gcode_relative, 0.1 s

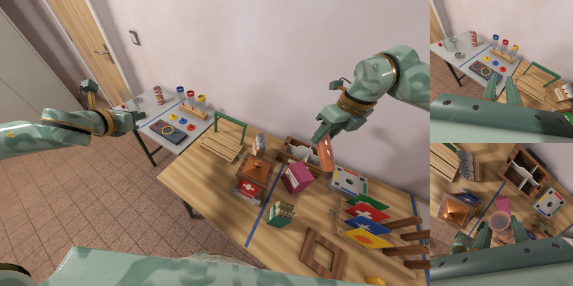R 469 -301 297, 4 1 -100, 33 -94 0, 39. L 486 302 330, 87 -9 -49, -10 -100 0, 19. Base. Head 6 49. Camera 125 8 629, 66 6 -75, 10 -100 0

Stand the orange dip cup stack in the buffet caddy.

T1 G91 G1 X10.6 Y-11.9 Z-0.3 A1.3 B-3.6 C-0.5 S36.3
